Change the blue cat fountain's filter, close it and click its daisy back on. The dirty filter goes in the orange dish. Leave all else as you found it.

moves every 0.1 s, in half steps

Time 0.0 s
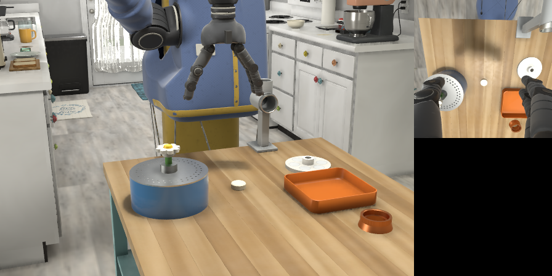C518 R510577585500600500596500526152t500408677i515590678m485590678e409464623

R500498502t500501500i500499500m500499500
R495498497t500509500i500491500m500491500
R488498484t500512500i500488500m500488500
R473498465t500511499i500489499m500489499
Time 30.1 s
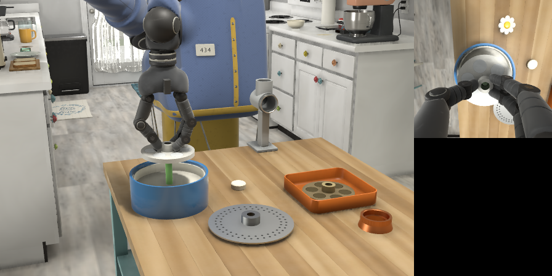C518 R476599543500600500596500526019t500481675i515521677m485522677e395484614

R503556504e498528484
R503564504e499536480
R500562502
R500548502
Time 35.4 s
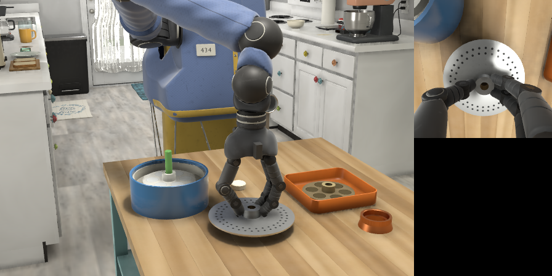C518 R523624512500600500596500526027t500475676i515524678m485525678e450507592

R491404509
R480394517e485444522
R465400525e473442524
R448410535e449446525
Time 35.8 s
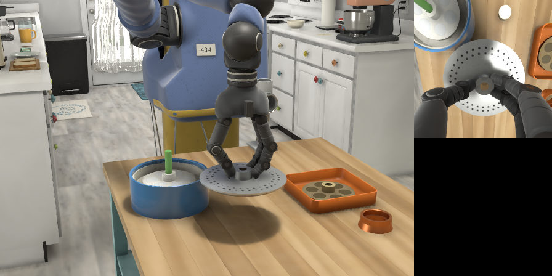C518 R517601517500600499596500527027t500475676i515524678m485525678e444494597

R432426546
R419452554
R411472559
R408488561e396488524
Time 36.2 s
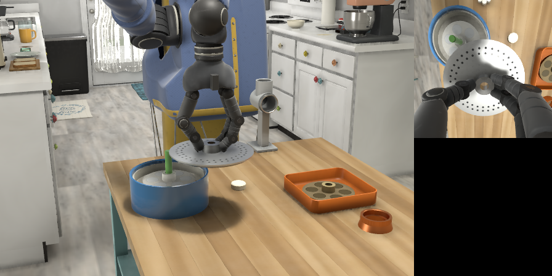C518 R499592528500600499596500526027t500475676i515524678m485525678e423485604

R410494563e399492528
R412498563e403500528
R415498558e409504529
R435498543e432506521
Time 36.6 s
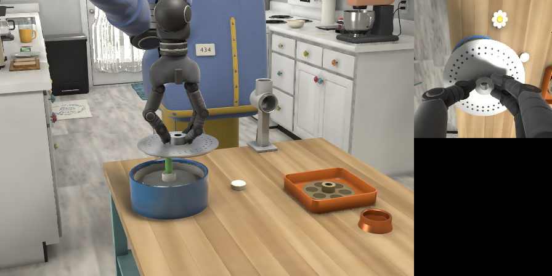C518 R481592541500600499596500526027t500475676i515524678m485525678e401483612

R458500530e458506514
R482498517e482504504
R497498506e498504498
hold
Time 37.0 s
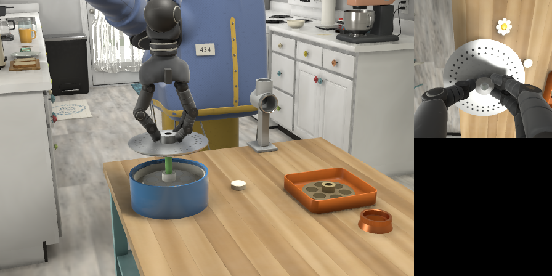C518 R477593544500600500596500526027t500475676i515524678m485525678e395483615

hold
R498506502
R499518504
R501524504
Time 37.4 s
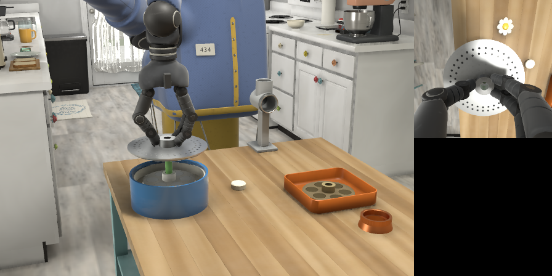C518 R476596544500600500596500526027t500475676i515524678m485525678e395485614

R500524502
R501526504
R501530504
R500538502e498522488
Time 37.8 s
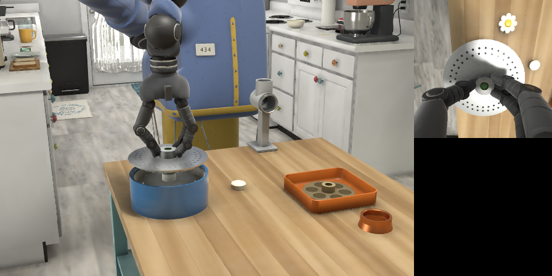C518 R476603544500600500596500526027t500475676i515524678m485525678e394488612

R500544502e500524488
R503538504e500524488
R501524504e499518492
R500508502
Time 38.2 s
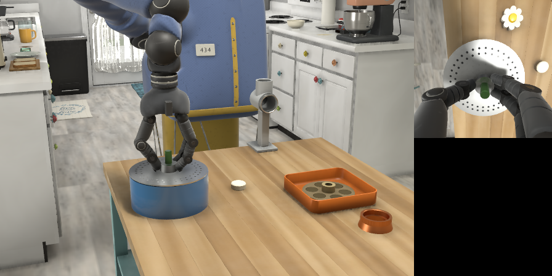C518 R476610544500600500596500526027t500475676i515524678m485525678e394492610

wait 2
Rt500515495i500488496m500488496
Rt500499500i500499500m500499500
R503496504t500499500i500501500m500501500
Rt500498500i500502500m500502500
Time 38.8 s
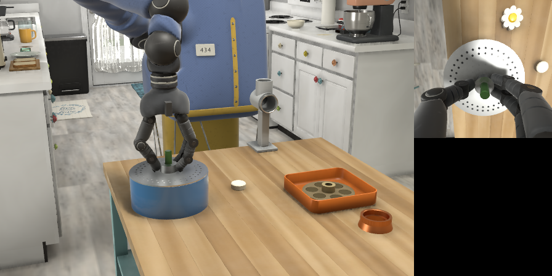C518 R476610544500600500596500526031t500473676i515525678m485526678e394492610

R500492502t500497500i500504500m500504500
R500488502t500493500i500509500m500508500
R502476502t500484500i500519500m500517500
R503464504t500484500
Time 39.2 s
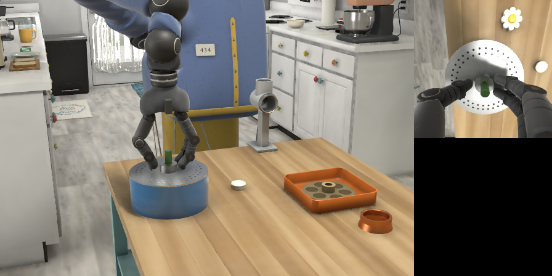C518 R476608544500600500596500526049t500464676i515535678m485536678e394491611

R503446504i500510500
R501438504
R502446514m500501500e500476512
R504458526e494478515
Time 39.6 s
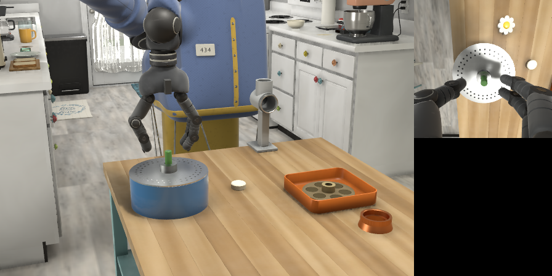C518 R476597545500600500596500526069t500454676i515545678m485545678e393486614

R507472553e482488517
R509480582500498500500e470494518
R509488598e464496519
R512494603e468500517
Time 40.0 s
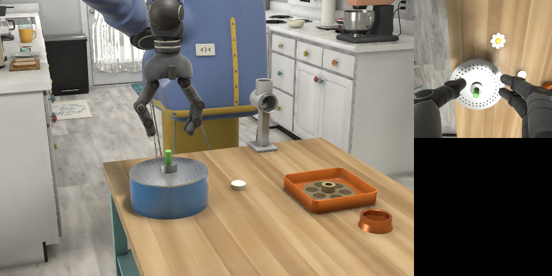C518 R478593559500600499596500527069t500454676i515545678m485545678e388483619

R512510603e471506512
R511528597e476514505
R511550583e483526494
R509570565e490538483
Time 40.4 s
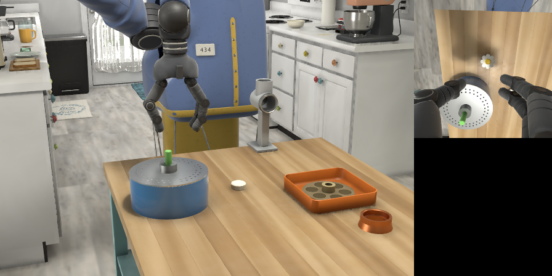C518 R481599580500600499596501527069t500454676i515545678m485545678e383484621

R506584544e495542476
R504584526
R502566514
R501542508
